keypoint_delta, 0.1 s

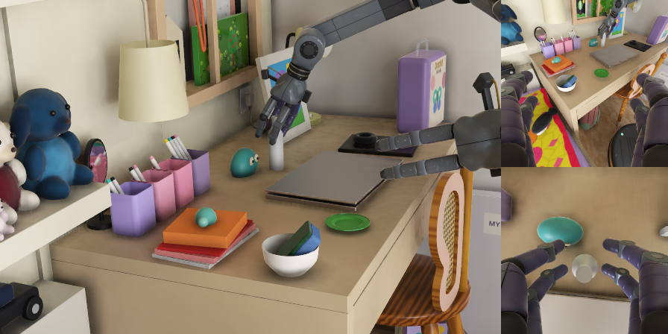R 36 544 1978, -40 90 16, 37 0 93, 56, tips 22 -38 176, 22 37 176, -22 37 175, -22 -37 175. L 274 349 1122, -42 36 83, 89 2 45, 151, tips 22 88 176, 22 -88 176, -22 -88 176, -22 88 176. Camera 649, -1 31 95, 100 4 0

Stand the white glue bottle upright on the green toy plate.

R497506501498501496501500504t500498501i500503501m500503501r500498501 L500500500
